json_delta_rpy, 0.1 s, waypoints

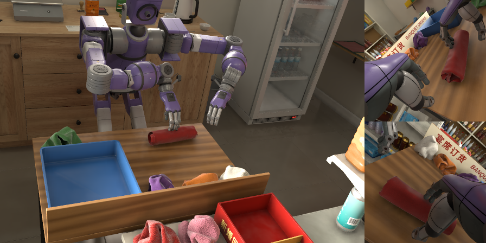R 439 81 69, 0 0 -100, 100 9 0, 69, tips 15 5 124, 21 89 126, 4 89 125, -13 90 121. L 475 258 88, 13 -12 -98, -69 70 -18, 26, tips 15 -26 124, 21 -68 125, 4 -67 125, -13 -68 122. Base. Camera 1686 -533 927, -75 40 -52, 38 91 16

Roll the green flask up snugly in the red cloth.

{"right": {"position": {"x": -8.8, "y": -1.0, "z": -1.1}, "rotation": {"roll": -0.1, "pitch": 0.0, "yaw": 1.5}, "thumb": {"thumb_x": 0.0, "thumb_y": -0.5, "thumb_z": 0.0}, "index": {"index_x": 0.0, "index_y": -0.5, "index_z": 0.0}, "middle": {"middle_x": 0.0, "middle_y": 0.2, "middle_z": 0.0}, "ring": {"ring_x": 0.0, "ring_y": -0.2, "ring_z": 0.0}}, "left": {"position": {"x": 0.0, "y": 0.0, "z": 0.1}, "grip": 0.28, "thumb": {"thumb_x": 0.0, "thumb_y": -0.1, "thumb_z": 0.0}, "index": {"index_x": 0.0, "index_y": 0.3, "index_z": 0.0}, "middle": {"middle_x": 0.1, "middle_y": 0.3, "middle_z": 0.1}, "ring": {"ring_x": -0.2, "ring_y": -0.3, "ring_z": 0.0}}, "base": {"forward": 0.2, "left": -0.4, "turn_left": 0.0}}
